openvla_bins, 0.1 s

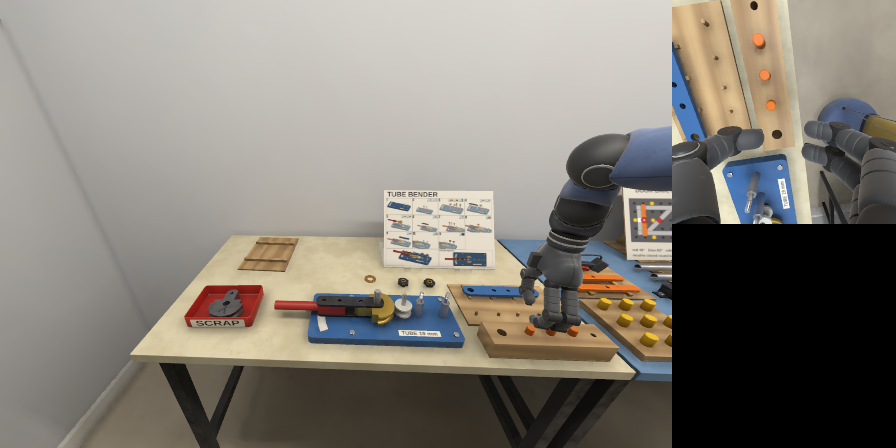R 461 206 583, -1 91 42, -25 40 -88, 45, tips 0 -35 158, 15 33 160, -15 33 161. Base. Camera 585, -1 -90 -44

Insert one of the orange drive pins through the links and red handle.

128 128 128 128 128 128 75 128 128 128 128 128 128 128 128 128 126 126 124
